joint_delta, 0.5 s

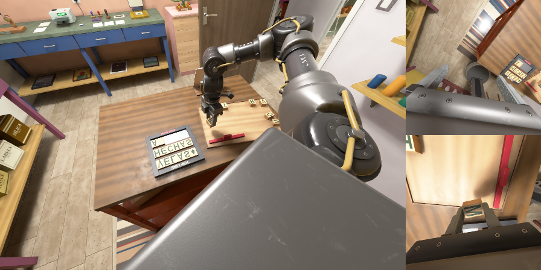R joints 100 59 -117 110 -71 -1 63, 435 -425 951, 0 0 -100, -97 24 0, 42. L joints 137 6 -143 62 -79 62 129, 582 237 1314, 1 0 -100, 0 -100 0, 110. Torso joints 799. Base. Head -43 53. Camera 87 -51 1490, 45 -41 -79, -68 -73 -1

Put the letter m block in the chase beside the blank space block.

R474343527454507518647491 L499502503502501496502500 T501 B500500500
